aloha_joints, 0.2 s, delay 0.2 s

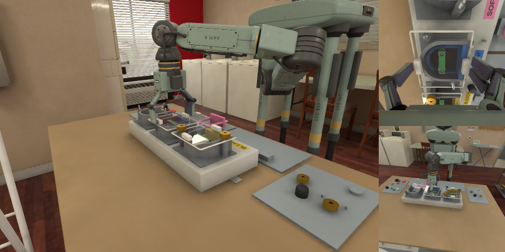R joints -46 111 81 96 69 97 41, 727 -47 102, 0 0 -100, -100 6 0, 117. Torso joints 589. Base. Camera 1073 500 309, -56 -75 -34, -79 61 -3
[-0.800, 1.930, 1.410, 1.667, 1.196, 1.685, 0.717, 0.98, 0.589, 0.000, 0.000, 0.000]

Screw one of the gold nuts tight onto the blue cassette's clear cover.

[-0.891, 1.991, 1.351, 1.656, 1.129, 1.733, 0.605, 0.64, 0.589, 0.000, 0.000, 0.000]
